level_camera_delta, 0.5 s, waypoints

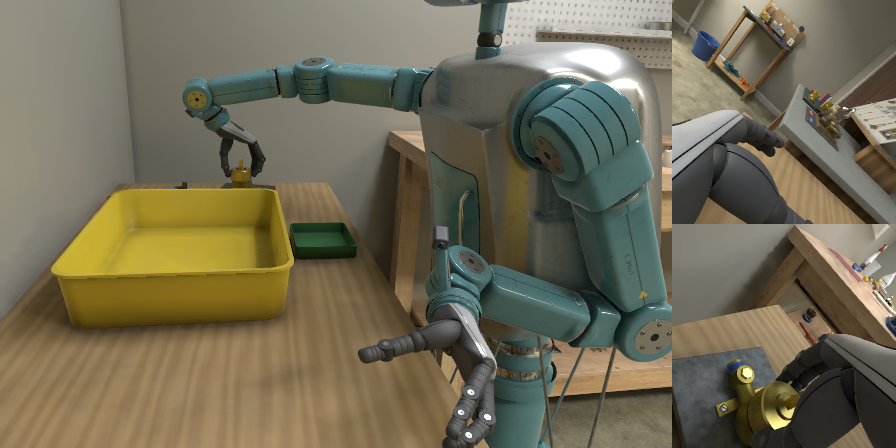R -233 317 1307, 0 100 1, 90 0 45, 49, tips 15 14 124, 21 78 126, 3 78 125. L 85 313 420, -78 13 -61, -62 -17 77, 96, tips 15 12 123, 21 -106 124, 4 -106 125. Base. Camera 390, 1 33 95, 100 -4 0

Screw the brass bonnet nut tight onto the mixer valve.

R499500499499401499512t500495500i500507500m500506500 L500500500500500500500 B500500500
